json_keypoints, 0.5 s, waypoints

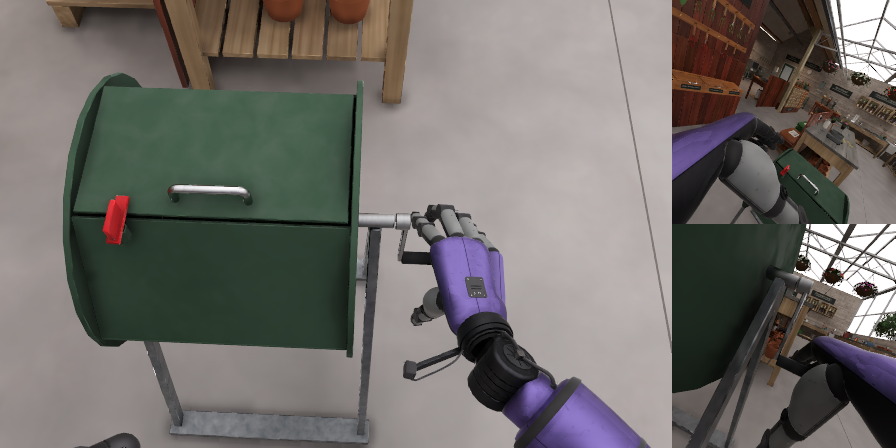R 662 -562 521, 48 -10 -87, 64 -64 43, 168, tips 26 -19 216, 37 181 219, 7 183 219, -22 184 213, -48 179 181. L 664 6 1184, 18 -87 -45, -98 -18 -5, 168, tips 26 19 216, 37 -182 218, 7 -183 219, -22 -184 213, -49 -181 180. Camera 387 -99 1746, 34 -30 -89, -67 -74 -1
{"right": {"points": [604.6, -549.2, 625.4, 602.1, -501.8, 480.5, 722.4, -621.7, 561.2], "thumb": [26.5, -19.0, 216.0], "index": [36.6, 181.3, 218.6], "middle": [6.7, 183.1, 219.4], "ring": [-21.9, 184.2, 212.5], "little": [-48.3, 178.7, 181.1]}, "left": {"points": [642.0, 111.1, 1238.4, 571.7, -10.3, 1178.9, 756.4, 23.3, 1188.9], "thumb": [26.3, 18.5, 216.2], "index": [36.9, -182.4, 218.3], "middle": [7.0, -182.9, 219.3], "ring": [-21.9, -184.0, 212.7], "little": [-49.1, -180.8, 180.0]}}

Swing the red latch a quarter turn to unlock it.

{"right": {"points": [573.5, -551.9, 677.8, 570.5, -504.6, 532.9, 691.3, -624.1, 613.3], "thumb": [26.3, -18.6, 216.6], "index": [36.6, 182.7, 218.3], "middle": [6.6, 183.3, 219.4], "ring": [-22.1, 184.1, 212.4], "little": [-48.7, 180.9, 179.8]}, "left": {"points": [707.7, 59.0, 1247.6, 644.2, -35.6, 1146.4, 824.1, -27.3, 1200.3]}}
